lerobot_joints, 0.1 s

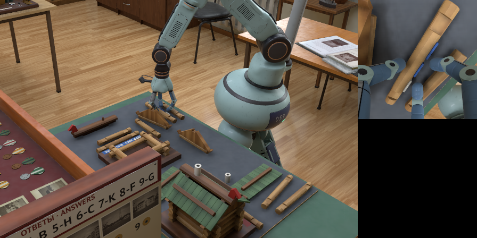R joints 126 44 115 14 27 133, -299 -359 40, 0 0 -100, 4 100 0, 40, tips 0 -28 147, 24 14 147, -24 14 146. Torso joints 272. Base. Camera 888 -1419 965, -61 60 -53, 69 72 2
{"j1.pos": 126.4, "j2.pos": 43.7, "j3.pos": 115.0, "j4.pos": 14.0, "j5.pos": 26.8, "j6.pos": 132.8, "grip.pos": 28, "thumb_x.pos": 0.0, "thumb_y.pos": -27.8, "thumb_z.pos": 146.7, "index_x.pos": 24.3, "index_y.pos": 14.4, "index_z.pos": 146.8, "middle_x.pos": -24.1, "middle_y.pos": 14.3, "middle_z.pos": 146.4, "t1.pos": 272.1, "forward.pos": 0.0, "left.pos": 0.0, "turn_left.pos": 0.0}

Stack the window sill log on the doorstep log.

{"j1.pos": 126.2, "j2.pos": 45.3, "j3.pos": 114.9, "j4.pos": 14.9, "j5.pos": 25.3, "j6.pos": 132.0, "grip.pos": 28, "thumb_x.pos": 0.0, "thumb_y.pos": -28.3, "thumb_z.pos": 146.6, "index_x.pos": 24.4, "index_y.pos": 14.5, "index_z.pos": 146.7, "middle_x.pos": -24.2, "middle_y.pos": 14.4, "middle_z.pos": 146.3, "t1.pos": 272.1, "forward.pos": 0.0, "left.pos": 0.0, "turn_left.pos": 0.0}
